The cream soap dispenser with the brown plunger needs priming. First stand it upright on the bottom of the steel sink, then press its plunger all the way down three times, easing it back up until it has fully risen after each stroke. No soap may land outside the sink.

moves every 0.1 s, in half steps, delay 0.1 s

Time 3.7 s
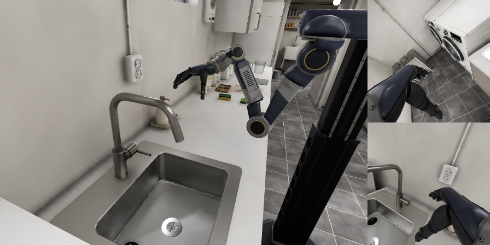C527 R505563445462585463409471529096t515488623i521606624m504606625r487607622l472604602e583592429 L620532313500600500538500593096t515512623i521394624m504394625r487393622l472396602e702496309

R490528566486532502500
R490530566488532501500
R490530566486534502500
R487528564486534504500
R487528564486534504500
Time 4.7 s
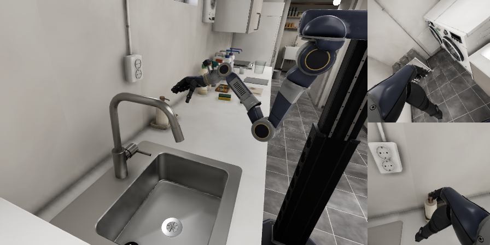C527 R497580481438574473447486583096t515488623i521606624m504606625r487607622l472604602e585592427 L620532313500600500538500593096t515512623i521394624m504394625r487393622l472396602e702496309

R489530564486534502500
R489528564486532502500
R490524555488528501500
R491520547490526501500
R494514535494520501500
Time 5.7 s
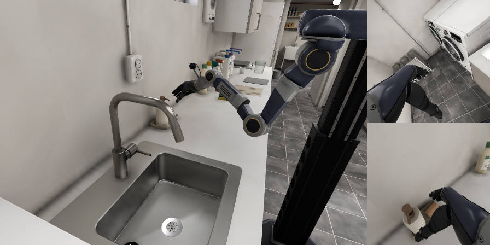C527 R491590502430570487482500598096t515488623i521606624m504606625r487607622l472604602e578590429 L620532313500600500538500593096t515512623i521394624m504394625r487393622l472396602e702496309

R500502502t500504501i500496501m500496500r500496500l500497502
R486522498498502502500m500495500r500495500
R469544494498502504500i500495501m500495500r500495500l500497502
R456560489498502504500t500504500i500496500m500495500r500496500l500497502
R448564488500502504500t500510502i500495501m500498500r500497500
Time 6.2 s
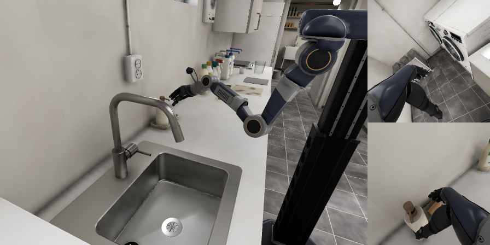C527 R485599501428568487483500599093t515493624i521600626m504601625r488601622l472601604e577590427 L620532313500600500538500593096t515512623i521394624m504394625r487393622l472396602e702496309

R450554490500500504500t500503500i500499500m500498500
R459540495m500499500e489494507
R469528496 L504500502
R482518498
R492508499
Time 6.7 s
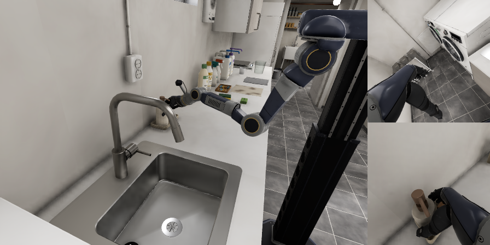C527 R474610499427567487483500599088t515496624i521599626m504599625r488599622l472599605e574588428 L620532313500600500538500593096t515512623i521394624m504394625r487393622l472396602e702496309

hold
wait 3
R504498502
R506496503
hold
hold
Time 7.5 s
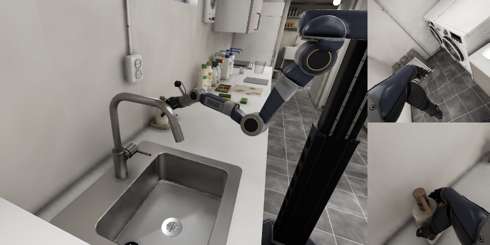C527 R474610499427567488483500599088t515496624i521599626m504599625r488599622l472599605e574588428 L620532313500600500538500593096t515512623i521394624m504394625r487393622l472396602e702496309

hold
Rt500509500i500492500m500492500r500492500l501495502
Rt500513500i500489500m500488500r500488500l501492503
Rt500512500i500489500m500488500r500488500
Rt500503500i500489500m500488500r500488500l500491502
Rt500504500i500501500m500501500r500496500
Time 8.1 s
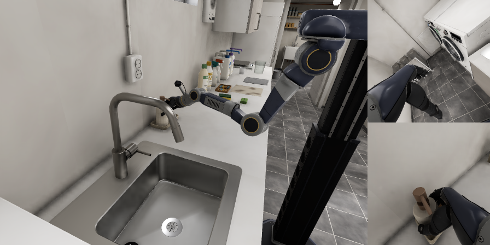C527 R474610499427567487483500599065t515505624i521586626m504586625r488585622l473590608e574588428 L620533313500600500538500593096t515512623i521394624m504394625r487393622l472396602e702496309

Rt500517500i500496500m500499500l500496501
Rt502533496i500490499m500497499
Rt502540492i499482498m500491498
R502494502t502536492i499481498m500489498
R502486502t502538491i499476497m500484498r500495500l500496500
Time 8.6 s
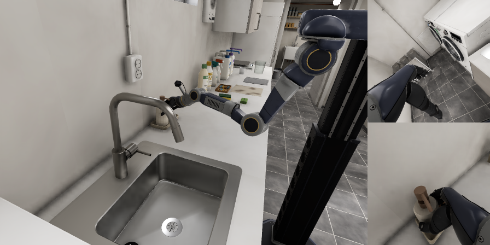C527 R474610499427567487483500599061t516511625i521587625m504588625r488585622l473586609e574588428 L620533313500600500538500593096t515512623i521394624m504394625r487393622l472396602e702496309

R502474502t502537491i500475497r500494500
R502456502
R504450502i500476497r501495499
R504450500
R504464500
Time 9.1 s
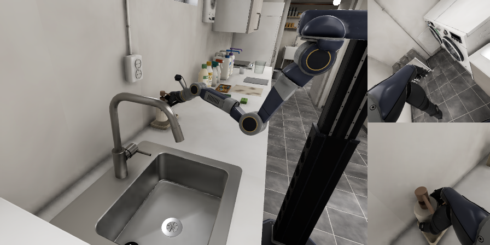C527 R474600499427567488483500599061t515510625i521586625m503587625r488583621l473582609e572587428 L620532313500600500538500593096t515512623i521394624m504394625r487393622l472396602e702497309

R502482502t504537491i500478498m501486498r500495500
hold
R504496502
Rt503536492i499479498
Rt502535493
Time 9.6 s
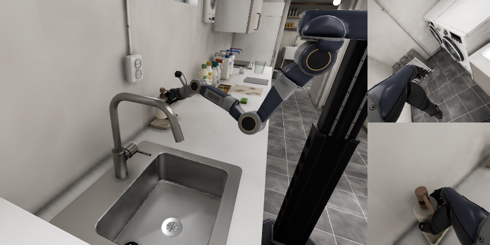C527 R474599499427567488483500599061t516510625i521586626m504587625r487582622l473582609e572587428 L619532313500600500538500593096t515512623i521394624m504394625r487393622l472396602e702497309

Rt502534493m501487498
Ri500480498
Rt502533493
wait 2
R509496477500496500500
R518498448500492500500
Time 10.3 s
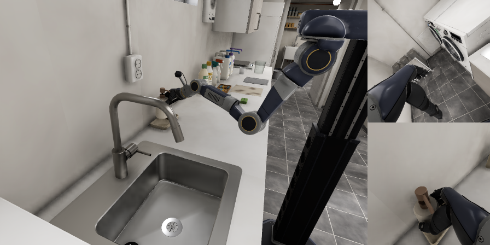C527 R474599497427567487482500598061t516510625i521586626m504587625r487582622l473582609e573588428 L619532313500600500538500593096t515512623i521394624m504394625r487393622l472396602e702497309

R523502423500488500500
R527504406500486500500
R530504398500484502500
R530504398500482500500
R529506400498482500500
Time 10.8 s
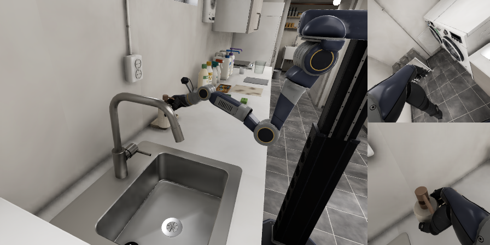C527 R481601471430568477469499595061t516510625i521586626m504587625r487582622l473582609e589594420 L620533313500600500538500593096t515512623i521394624m504394625r487393622l472396602e702497309

R529506400498482500500
R528506398500484500500
R528504398500484500500t501532493i500481498m501488498
R530504398498482500500
R528506398498482500500
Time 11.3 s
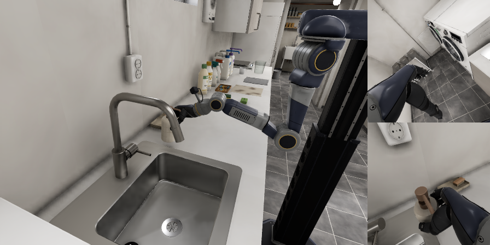C527 R488603442434567466454500589061t515510624i521586625m504586625r487582622l473582609e607596418 L619533313500600500538500593096t515512623i521394624m504394625r487393622l472396602e702496309

R527508400500482500500t502534493i500481498m501487498
R527512400500484500500
R523522401500484500500
R515532406500482502500
R506550415498482500500
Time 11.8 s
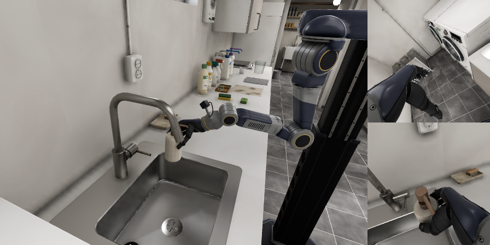C527 R494609413440567457441499581061t514510624i521585625m504586625r487582622l473582609e617596422 L620532313500600500538500593096t515512623i521394624m504394625r487393622l472396602e702496309

R495566426498484500500
R485580443500488500500
R479590456500492500500t503533493m500488498
R476594467
R474592471
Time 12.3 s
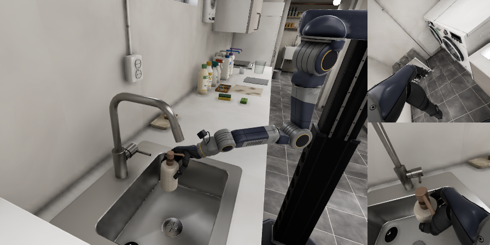C527 R489633397445567451433500574061t515510624i521585625m504586625r487582622l473582609e612596421 L619532313500600500538500593096t515512623i521394624m504394625r487393622l472396602e702496309

R477580478
R482568488
R489556495
R496542498
R500528502t504533494i499482498
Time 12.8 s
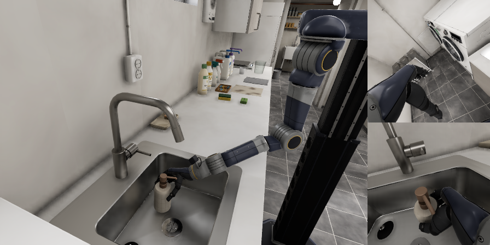C527 R484652393445567450433500574061t515510624i521585625m504586625r487582622l473582609e603596418 L619533313500600500538500593096t515512623i521394624m504394625r487393622l472396602e702496309

R502520504500500500500
R502512502
R502506502
hold
R504504504
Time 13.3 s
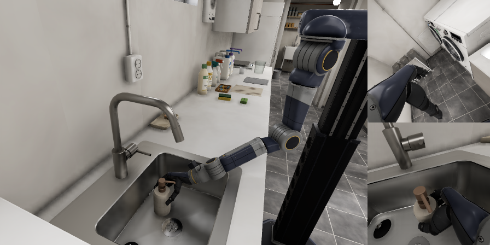C527 R484655393445567450433499574061t517509624i521585625m504586625r487581622l473582609e601596417 L620532313500600500538500593096t515512623i521394624m504394625r487393622l472396602e702496309

hold
hold
R502496502500500500500t501534493
hold
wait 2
R502496502
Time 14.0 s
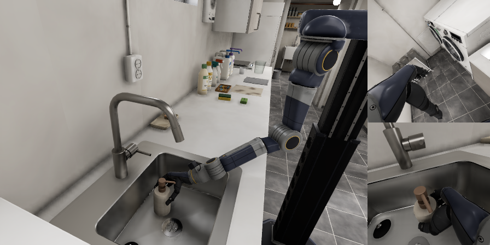C527 R484655393445567451433499574061t517509624i521585625m504586625r487581622l473582609e602596417 L620533313500600500538500593096t515512623i521394624m504394625r487393622l472396602e702496309

Rt500534493
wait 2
R502498502t500524497i500487499m501492499r501498500
Rt500507500i500496500m500498500r500499500
Rt500499500i500501500m500501500r500501500l500501500
Rt500498500i500503500m500502500r500502500l500503500
Rt501498500i500504500m500504500r500504500
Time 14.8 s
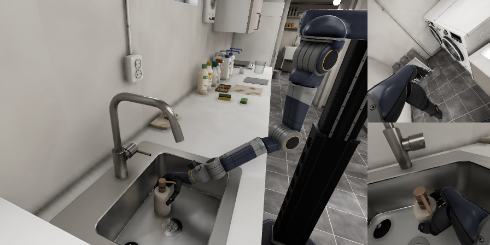C527 R484655393445567451433499574065t516507624i521586625m504587625r487582622l473583609e602596417 L620532313500600500538500593096t515512623i521394624m504394625r487393622l472396602e702496309

Rt501496500i500505500m500505500r500506500l500506500
Rt500487499i500512500m500512500r500514500l501509498
Ri500510500r500513500l501509497
Rt499492500i500505500m500506500r500510500l500508496
Rt499499500l499507497
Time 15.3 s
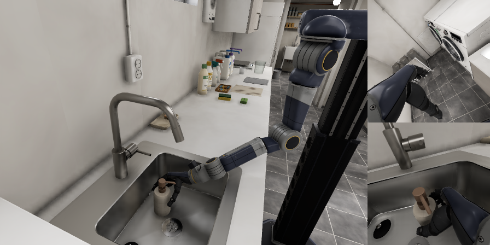C527 R484655393445567451433499574090t516495624i521599625m504599625r487597622l474592608e602596417 L620532313500600500538500593096t515512623i521394624m504394625r487393622l472396602e702496309

R504496502502500500500i500499500m500499500
R511490505506500497500
R519478510509500495500
R528454517519498494500
R536434516527496493500
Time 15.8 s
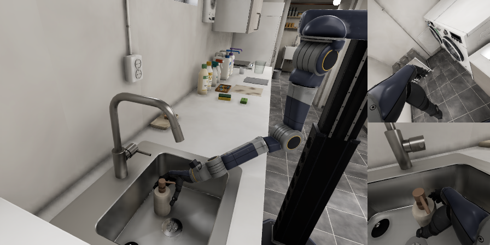C527 R487652395447572455433497574088t515495624i521598626m504598625r487599622l473598606e606596419 L620533313500600500538500593096t515512623i521394624m504394625r487393622l472396602e702496309

R534426502529496493500
R531424486529496491500
R525424473531496490500
R520426465529496491500
R514434468525496493500
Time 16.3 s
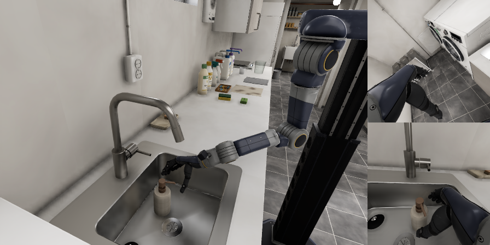C527 R495632393455586476429482568088t515495624i521598625m504598625r487599622l473598606e609596421 L620532313500600500538500593096t515512623i521394624m504394625r487393622l472396602e702496309

R511446473521496493500
R510460479518498496500
R507470487512498497500
R505484495
R502494500
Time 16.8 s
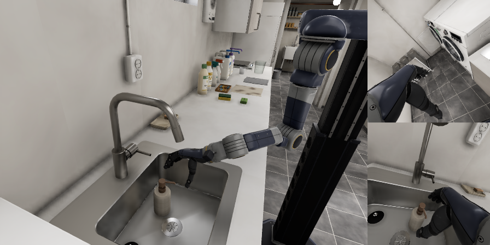C527 R498621387460591489426475563088t515495624i521598625m504598625r487599622l473598606e604596418 L620533313500600500538500593096t515512623i521394624m504394625r487393622l472396602e702496309

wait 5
R500498502
hold
hold
hold
Rt507504502i500504499m500501500
Rt536525500i502516494m500511500r500504499l499502499
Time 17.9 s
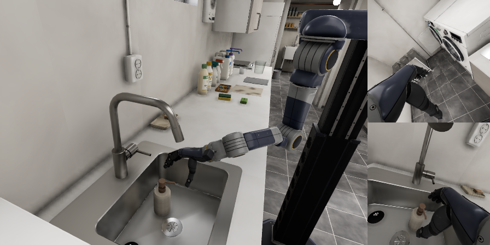C527 R498621387460591489426475563088t515495624i521598625m504598625r487599622l473598606e604596418 L620532313500600500538500593096t515512623i521394624m504394625r487393622l472396602e702496309

Rt556553486i503528487m500525497r499517496l497504498
Rt550577466i505535478m500545483r497528490l492517489
Rt514583453i504530477m501539482r496533484l489522483
Rt488561462m501524485r496529481l490522480
Rt482531481m501510491r499511492l495509491
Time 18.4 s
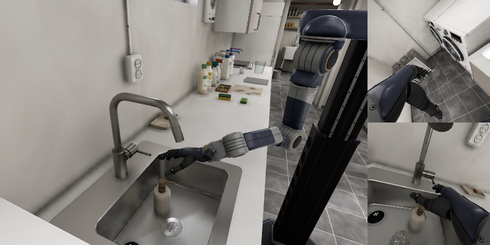C527 R498621387460591489426475563045t576582587i526639602m504645610r484631610l464614595e604596418 L620532313500600500538500593096t515512623i521394624m504394625r487393622l472396602e702496309

Rt489509496i499497503m500504496r500504496
Rt496493506i493476520m499478514r501488509l499499501
Rt491478512i490444530m499429517r502449516l502477513
Rt481464511i493417522m501400485r505410493l510438507
Rt469456500i497432509m502421455r506416461l516424478
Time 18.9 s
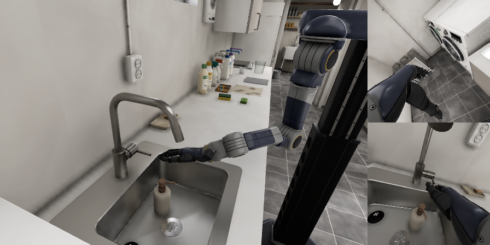C527 R498621387460591489426475563002t554588587i518607623m503603625r484608619l462606600e604596418 L620532313500600500538500593096t515512623i521394624m504394625r487393622l472396602e702496309

Rt471464493i500460498m503462456r506453448l513445459
Rt480477492m501492479r503488466l508480464
Rt491490495i500498500m500498493l503498485
Rt496496498i501496499m500500496r500500496l501500494
R491502505506500499500l500501496
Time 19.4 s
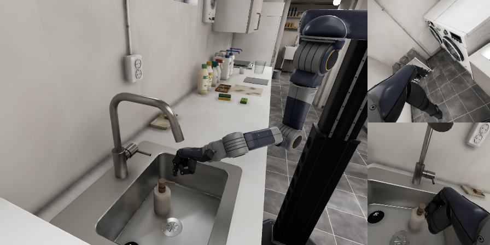C527 R498621387460591489426475563000t522546581i517553626m506544577r490540568l477538563e604596418 L620532313500600500538500593096t515512623i521394624m504394625r487393622l472396602e702496309

R475508511514498496500t499499500i500496499
R458516519519498494500
R444520523527498493500
R448524522523496493500
R466528516512498497500
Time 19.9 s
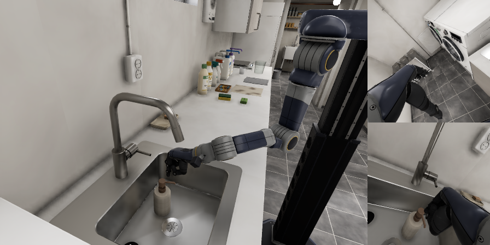C527 R487625391465593504423469556000t521544581i517548625m506544575r490540566l477539560e594595413 L620532313500600500538500593096t515512623i521394624m504394625r487393622l472396602e702496309

R485528510504500500500
R499524506
R502520502
R504520500
R502520500
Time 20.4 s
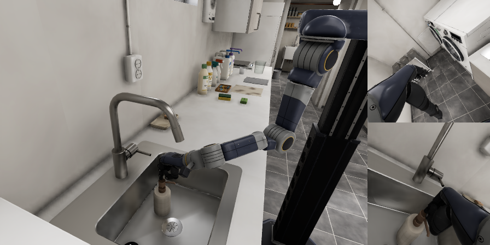C527 R484633393466594507423468555000t521544581i517548625m506544575r490540566l477539560e592594412 L620532313500600500538500593096t515512623i521394624m504394625r487393622l472396602e702496309

R502524502
R502526502
R502528502
R502528502
R502530502i500499500
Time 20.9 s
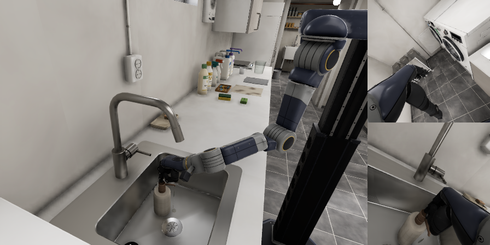C527 R484635393464593507423466555000t521544581i517549625m506544575r490540566l477539560e592594412 L621532313500600500538500593096t515512623i521394624m504394625r487393622l472396602e702496309

hold
hold
hold
hold
hold
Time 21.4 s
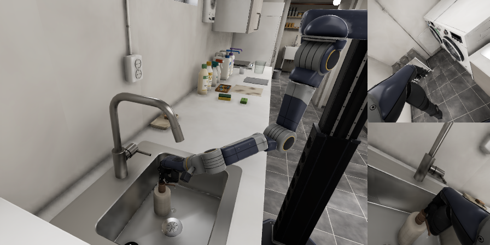C527 R484635393464593508424466555000t521544581i517549625m506544575r490540566l477539560e592594412 L621532313500600500538500593096t515512623i521394624m504394625r487393622l472396602e702497309

hold
hold
R500520504
R500510504
R500504502500500496500
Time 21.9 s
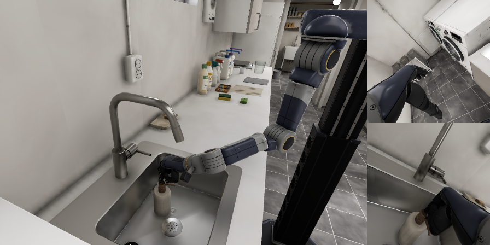C527 R484635393464593507423466555000t521544581i517549625m506544575r490540566l477539560e592594412 L620533313500600500538500593096t515512623i521394624m504394625r487393622l472396602e702497309

R502498502
R502494502i500499500
R502492502
R502490502
R502490502
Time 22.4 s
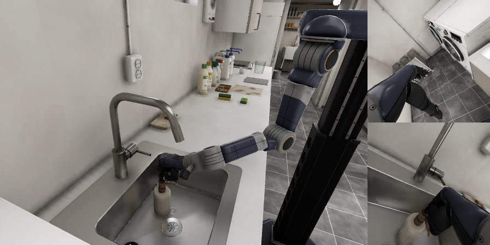C527 R484633393465594507423467555000t521544581i517548625m506544575r490540566l477539560e592594412 L620532313500600500538500593096t515512623i521394624m504394625r487393622l472396602e702496309

R502488500
R502486500
R502488502
Ri500501500
R504508502
